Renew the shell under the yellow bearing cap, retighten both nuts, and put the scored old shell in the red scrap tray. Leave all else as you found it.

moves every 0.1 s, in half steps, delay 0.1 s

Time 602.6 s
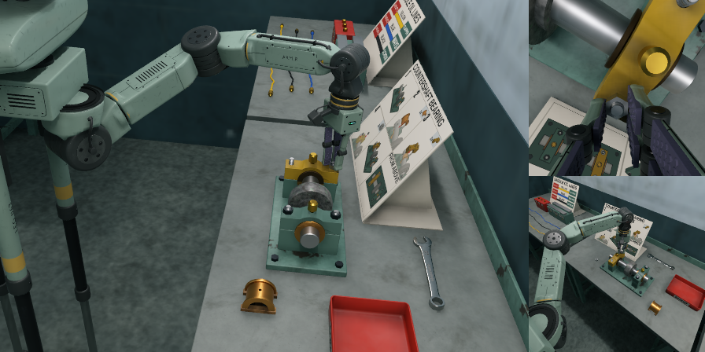C533 R555667526500600500437500577018e473619563

R497500503500374500500
R496500501500376500500
R497500500500374500500e500502503
R497500500500376500500
R497500500500382500500
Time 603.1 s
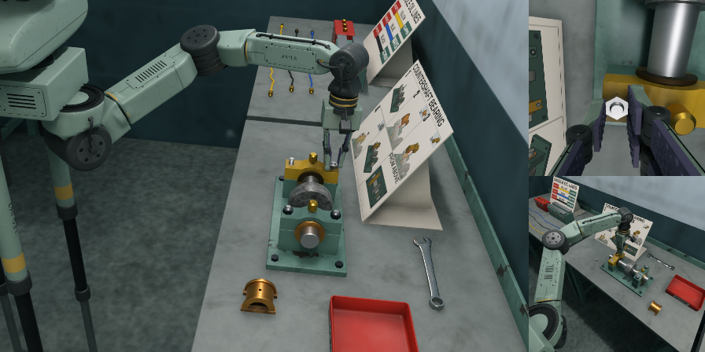C533 R554667526500600500403500477018e473619564

R497500500500424500500
hold
R500500500
R500500500500500500500
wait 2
R500500500500506500514
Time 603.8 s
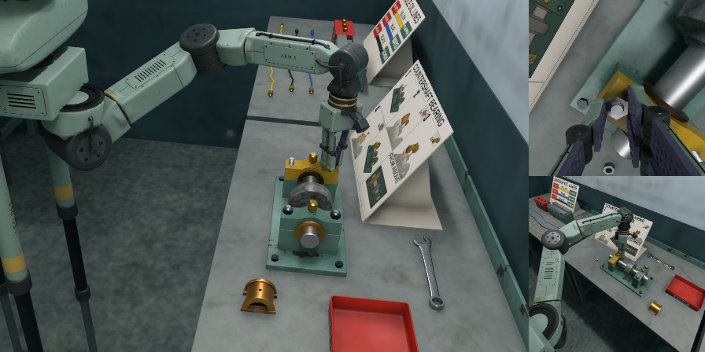C533 R554667526500600500416500446018e472618564

R500500500500518500509e499498498
R500500500500556500500
R502500499500596500500e507514502
R502500496500618500500
R502500496500622500500e510520502
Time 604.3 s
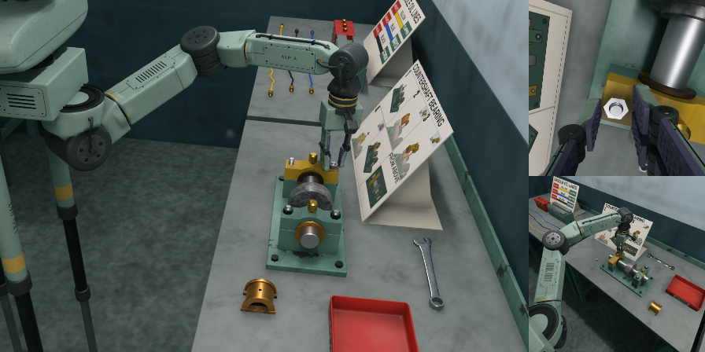C533 R554667526500600500400500502027e473621564

R500500497500620500500
R500500500500622500500e507516502
R500500500500622500500
R501500502500618500500e506514501
R500500500500620500500
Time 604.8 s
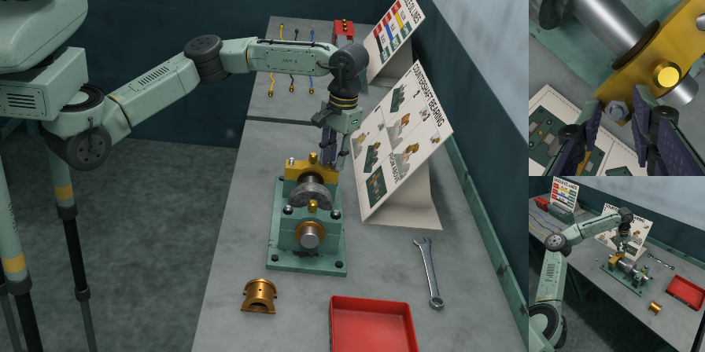C533 R554667526500600500454500589027e475626565

R500500500500622500500e506514501
R500500500500622500500
R500500500502622499500e506512501
R500502500500622500500
R500500500500620500500e503508500
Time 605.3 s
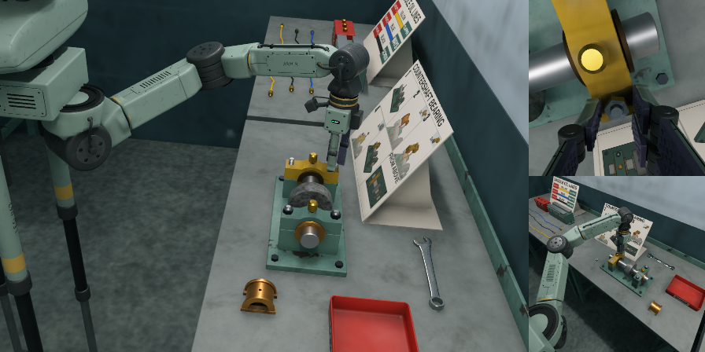C533 R554667526500600500558500581027e476630565

R500500500500618500500
R500500500502622499500e500498500
R500502500500622500500e499490498
R500498500500622500500
R500500500500622500500e500502500
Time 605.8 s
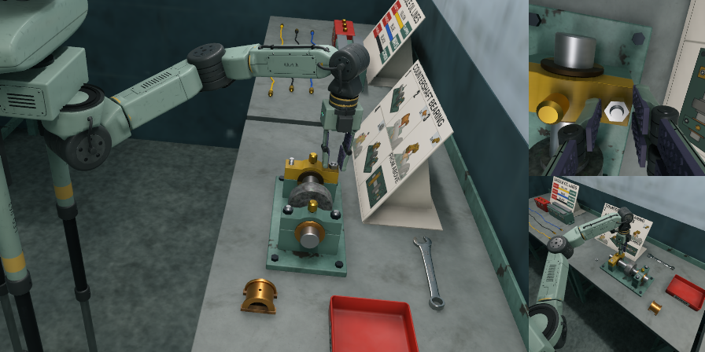C533 R554667526500600500599500488027e476630565

R500500500500620500500
R500500500500620500500e497494500
R499500498500622500500e499490498
R500500500500622500500e497494500
R500500500500612500500
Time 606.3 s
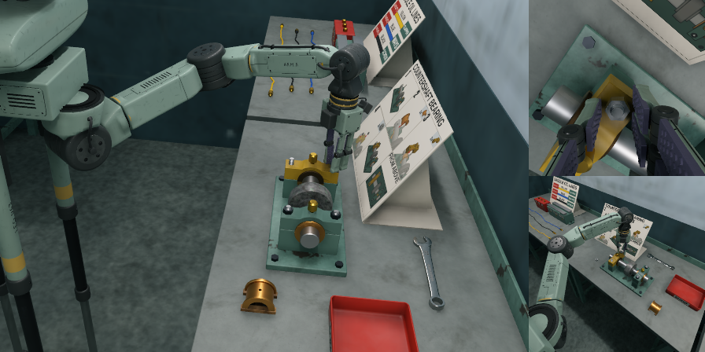C533 R554667526500600500537500407027e476630565

R500500500500574500500
R500500500500530500500
hold
hold
R500500500500496500482
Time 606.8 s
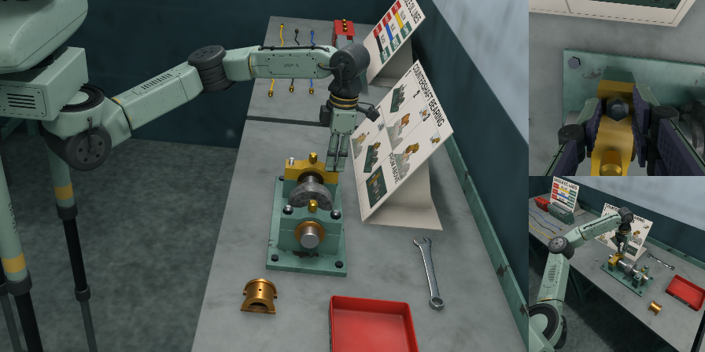C533 R554667526500600500504500400027e477631565

R500500500500492500500
R500500500500484500500
R500500500500470500500e497492500
R500500500500436500500
R500500500500402500500e494484499
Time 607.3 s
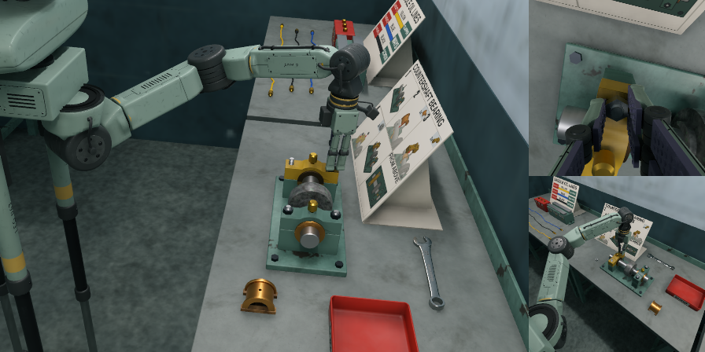C533 R554667526500600500529500404018e477630565

R500500500500384500500
R500500500500382500500e494484499
R500500500500380500500
R500500500500380500500e494484499
R500500500500382500500
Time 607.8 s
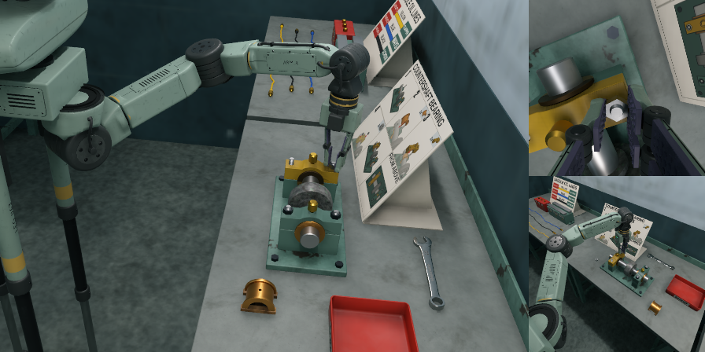C533 R554667526500600500597500477018e475627565

R500500500500378500500e495480497
R500500500500380500500
R500500500500382500500e493478495
R500500500500380500500
R500500500500380500500e495478494
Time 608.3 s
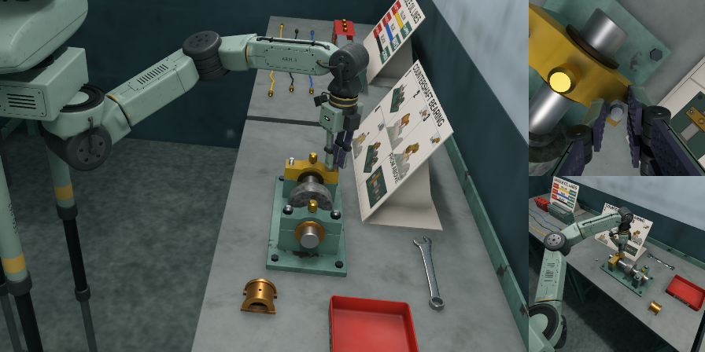C533 R554667526501600500567500574018e474622564

R500500500501380502500
R500500500500382500500
R500500500500380500500e502498499
R500500500500378500500
R500500500500382500500e503504500
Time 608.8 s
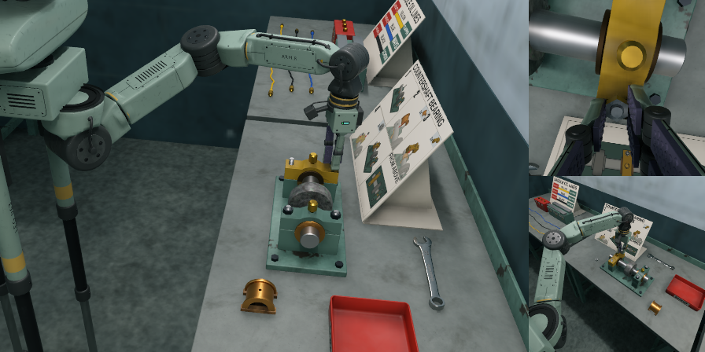C533 R554667526500600500467500594018e473619563

R500500500500382500500
R500500500500382500500
R500500500500380500500e500502500
R500500500500382500500
R500500500500380500500
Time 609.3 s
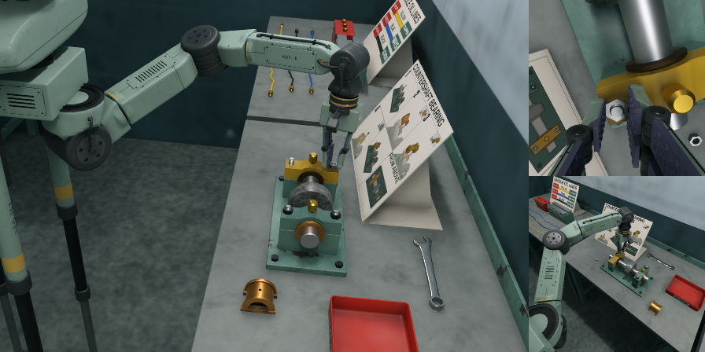C533 R554667526500600500402500518018e473619563

R500500500500380500500
R500500500500388500500e495482494
R500500500500430500500
R500500500500472500500
hold
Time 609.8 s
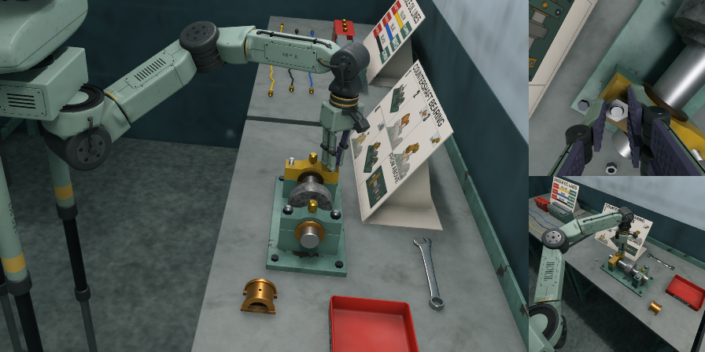C533 R554667526499600500416500446018e472617562

hold
R500500500500506500515
R500500500500518500509
R500500500500556500500e501508504
R500500500500596500500
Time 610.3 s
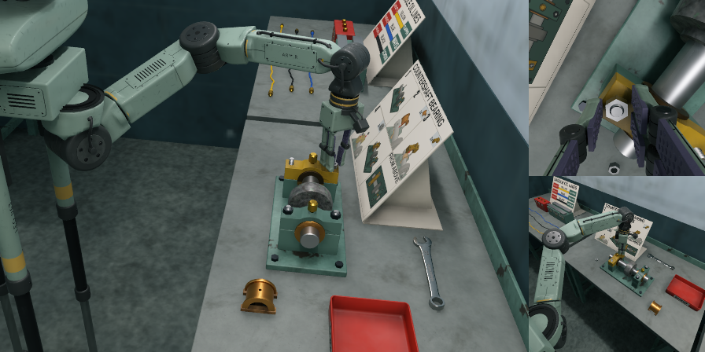C533 R554667526500600500407500462027e473617562

R502500499500616500500e505520506
R500500500500620500500
R500500500500622500500e507520505
R500500500500620500500
R500500500500620500500e505516503
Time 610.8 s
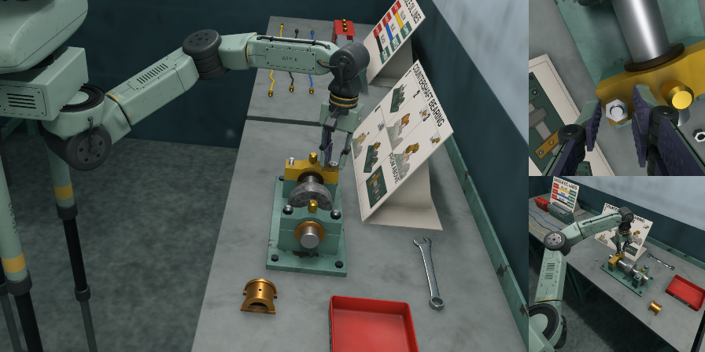C533 R554667526500600500422500563027e474623564

R500500500500618500500
R500500500500620500500e504512502
R500502500500622500500
R502500499500620500500
R499500498500622500500e507518502
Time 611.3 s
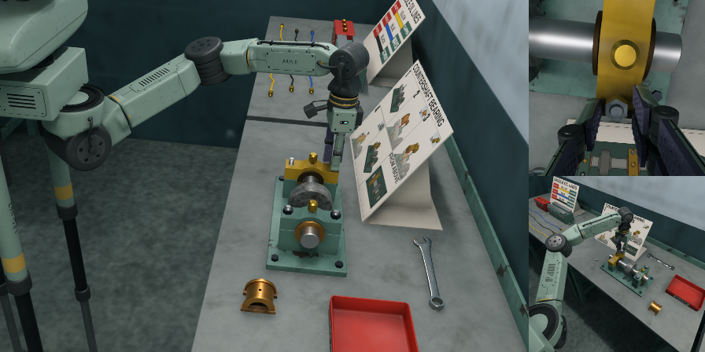C533 R554667526500600500518500598027e476628565

R500500500500620500500e504508499
R500500500500622500500
R500502500500620500500e506514501
R500500500502622499500
R500500500502620499500e500498500
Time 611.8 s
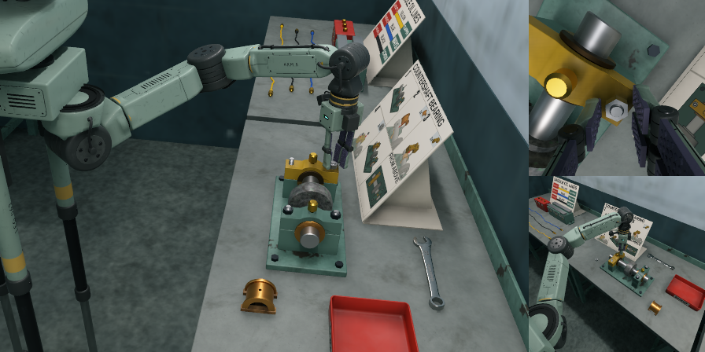C533 R554667526500600500595500531027e477631565

R500500500500620500500e497486497
R500500500500620500500
R500500500500622500500e500502500
R500500500500620500500
R500500500500622500500e499494498
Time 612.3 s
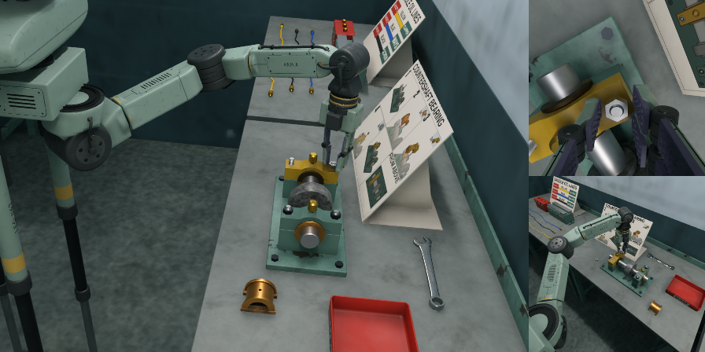C533 R554667526500600500572500431027e477631565

R499500498500620500500e499490498
R500500500500614500500e497492500
R500500500500574500500
R500500500500530500500
hold
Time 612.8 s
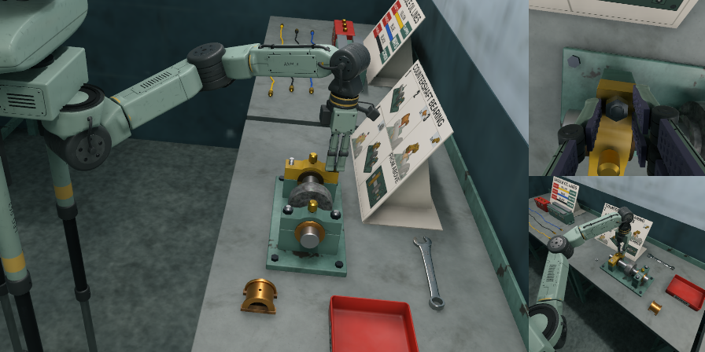C533 R554667526499600500505500400027e476630565

hold
R500500500500496500482
R501500502500492500500
R501500502500484500500
R500500500500470500500
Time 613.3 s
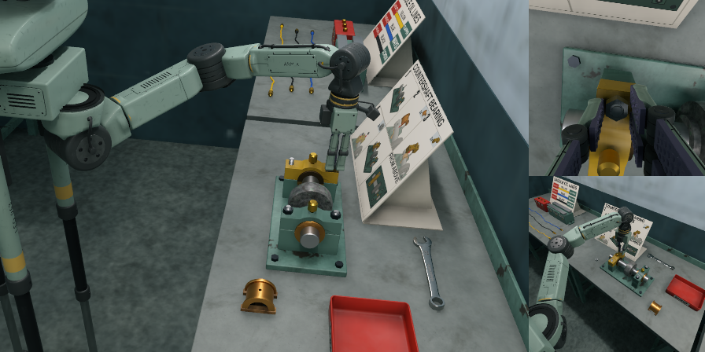C533 R554667526500600500510500401019e477630565

R500500500500436500500e496492501
R500500500500402500500
R500500500502386499500e494484499
R500500500500380500500
R500500500500380500500e493482498
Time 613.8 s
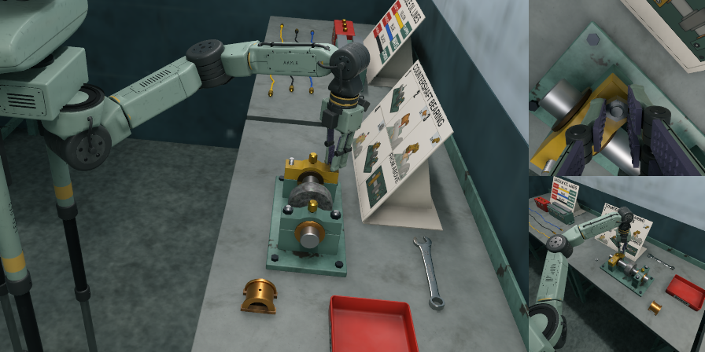C533 R554667526500600500579500439018e475627565

R500500500500380500500
R500500500500380500500e495480497
R500500500500380500500
R500500500500382500500e492476496
R500500500500380500500
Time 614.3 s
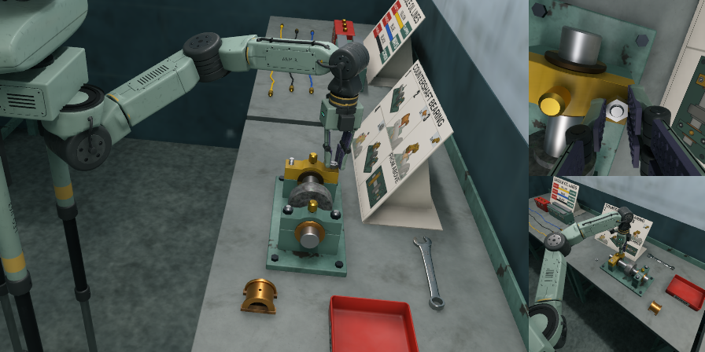C533 R554667526500600500592500540018e474622564

R500500500500382500500e495478494
R500500500500382500500
R500500500500378500500
R500500500500380500500e502500499
R500500500500382500500
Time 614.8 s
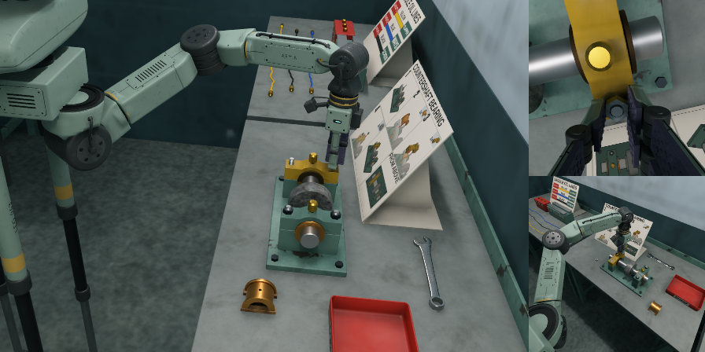C533 R554667526500600500509500600018e473619563

R500500500500380500500e503506500
R500500500500380500500
R500500500500380500500
R500500500500382500500e502500499
R500500500500382500500
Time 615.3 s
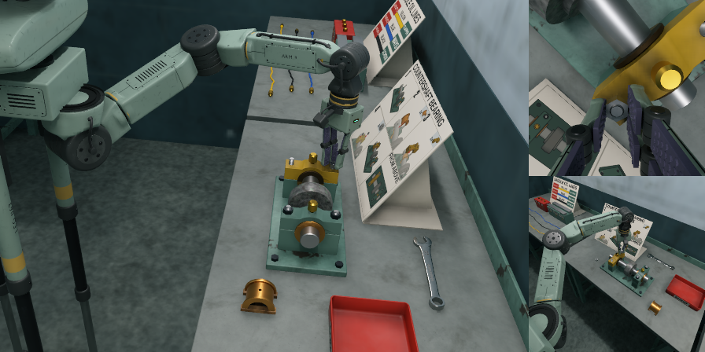C533 R554667526500600501418500557018e473619563

R500500500500380500500
R500500500500382500500e501504502
R500500500500380500500
R500500500500388500500
R500500500500430500500
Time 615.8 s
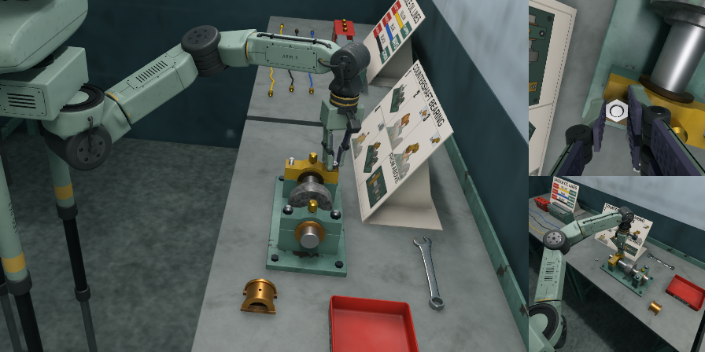C533 R554666526500600500410500457018e473619563

R500500500500472500500
hold
hold
R500500500500506500514
R500500500500520500509
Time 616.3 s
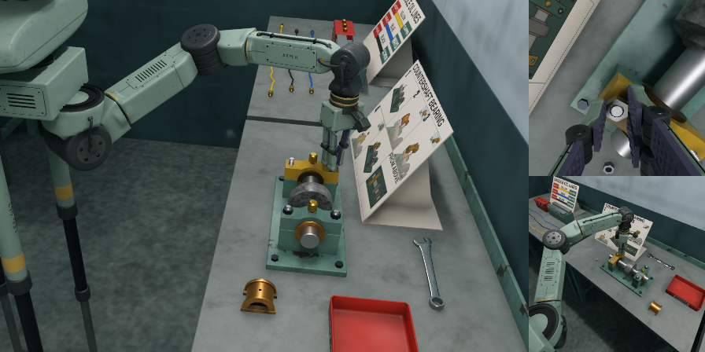C533 R554666526500600500415500447019e473619563

R500500500500558500500e501506502
R500500500500596500500
R500500500500616500500e507520505
R500500500500620500500e505520506
R500500500500620500500
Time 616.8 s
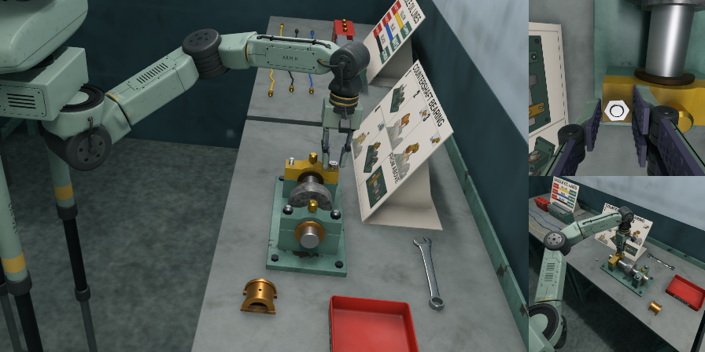C533 R554666526500600500403500522027e474622564

R500500500500622500500e505516503
R500502500500620500500
R500500500500622500500e504514502
R500500500500622500500
R500500500500618500500e506512501
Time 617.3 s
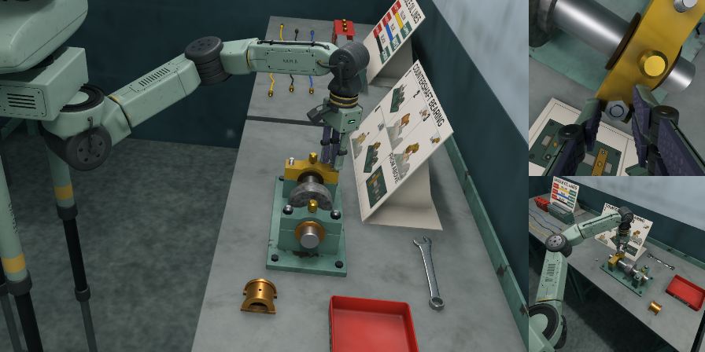C533 R554666526500600500475500597027e475627565

R500502500500620500500
R502500499500622500500e507514499
R500500500500622500500
R500500500500622500500e504508499
R500502500500622500500e502504499
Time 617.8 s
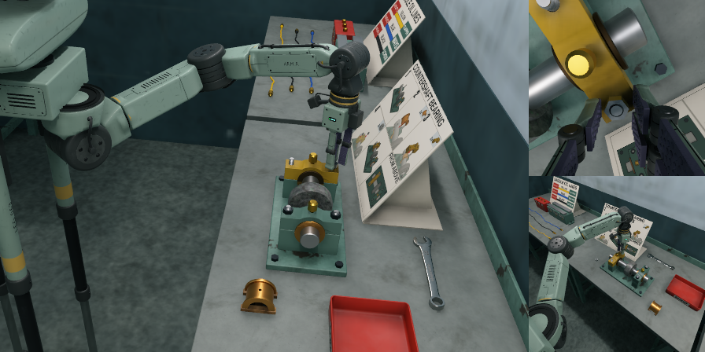C533 R554666526500600499574500568027e477631565

R500500500502620499500e496484498
R500500500502620499500
R500498500500622500500e500500500
R500500500500622500500
R500500500500622500500e500500500
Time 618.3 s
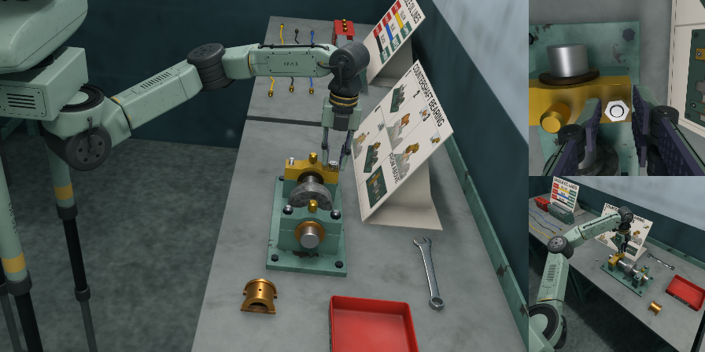C533 R554666526500600500595500468027e477630565

R499502498500622500500e499490498
R500500500500620500500e499490498
R500500500500622500500
R500500500500612500500e504510499
R500500500500574500500
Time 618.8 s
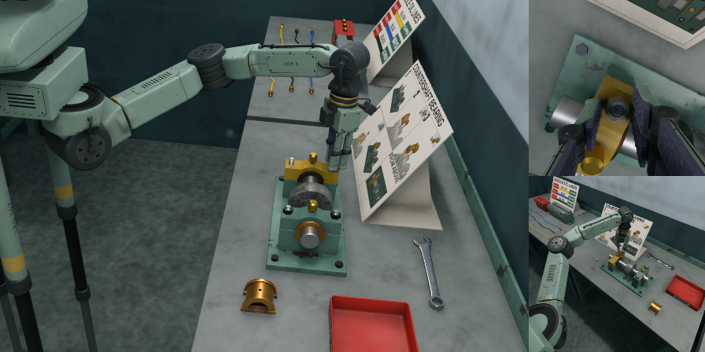C533 R554667526500600500518500402027e477631565

R500500500500530500500
hold
hold
R500500500500496500482
R500500500500492500500
R500500500500484500500
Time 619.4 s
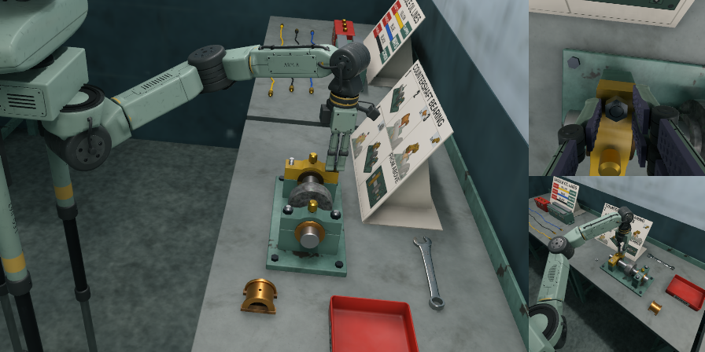C533 R554667526500600500506500400024e477631565

R500500500500470500500
R500500500500436500500e497490500
R500498500500402500500
R500498500500384500500e494484499
R500498500500382500500
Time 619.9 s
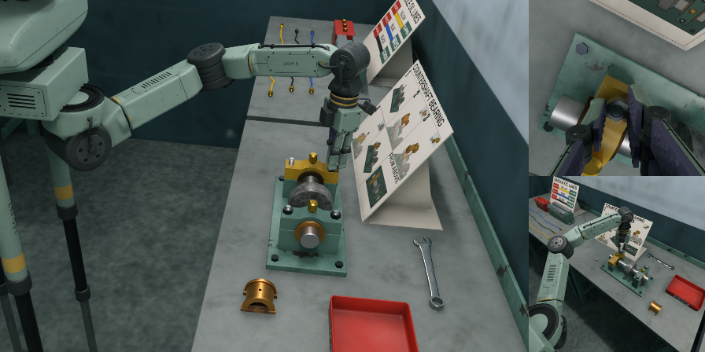C533 R554667526500600500557500418018e476629565

R500498500500382500500e496482498
R500498500500380500500
R500500500500380500500e495480497
R500498500500380500500
R500500500500382500500e495482497
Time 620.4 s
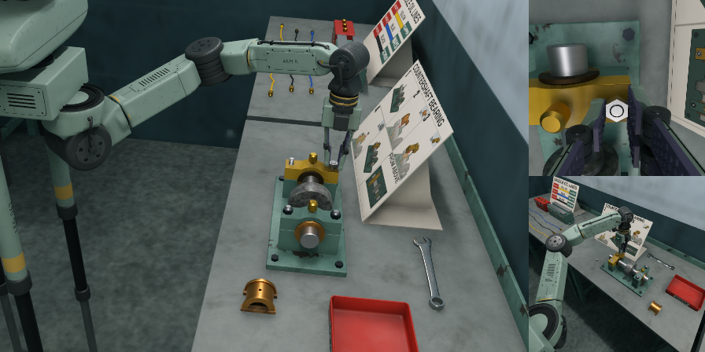C533 R554666526500600500600500509018e475625565

R500500500500380500500
R500500500500382500500e495476494
R500500500500380500500
R500498500500378500500e496478493
R500498500500382500500
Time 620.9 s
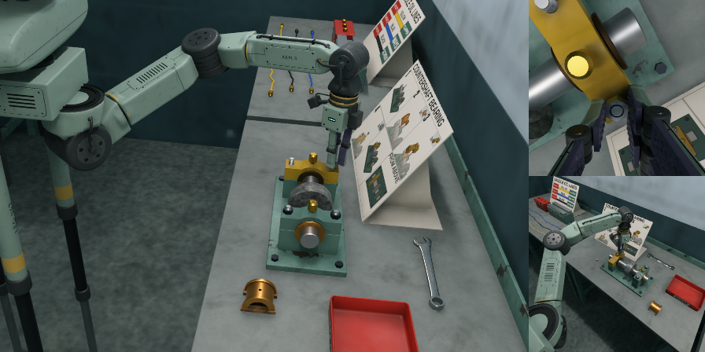C533 R554666526501600500539500592018e473620563

R500498500500384500500e502500499
R500498500500382500500
R500498500500382500500
R500498500500382500500e502500499
R500500500500382500500
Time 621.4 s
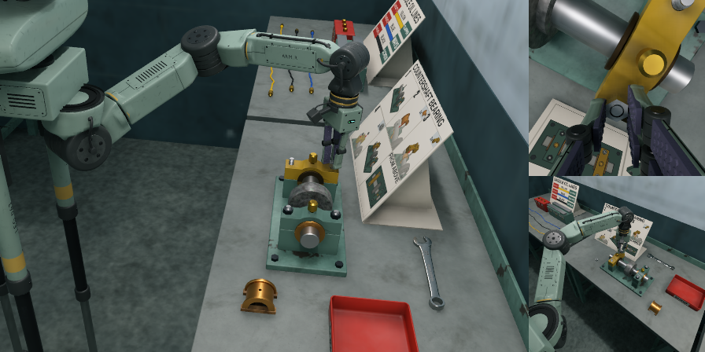C533 R554666526500600500440500580018e473619563

R500500500500380500500
R500500500500380500500e500500500
R500500500500382500500
R500498500500380500500
R500498500500390500500e492480494
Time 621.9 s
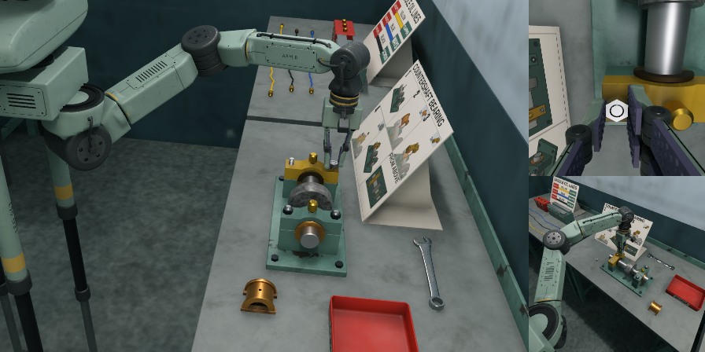C533 R554666526500600500401500485018e473619563

R500498500500428500500
hold
hold
R500500500500500500500
hold
R500500500500502500514
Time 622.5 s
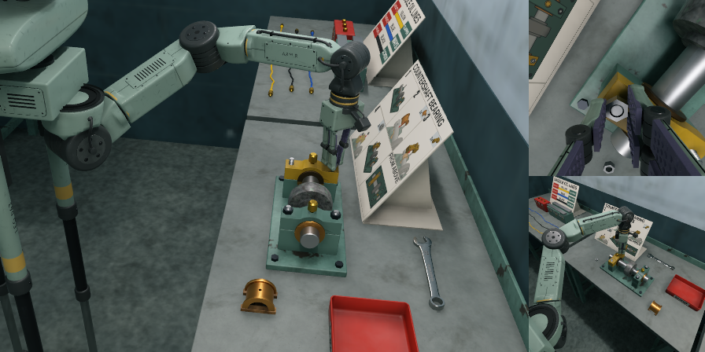C533 R554666526500600500416500446018e472616562

R500500500500506500509
R500500500500518500500
R500500500500556500500
R500500500500596500500e505516506
R500500500500616500500
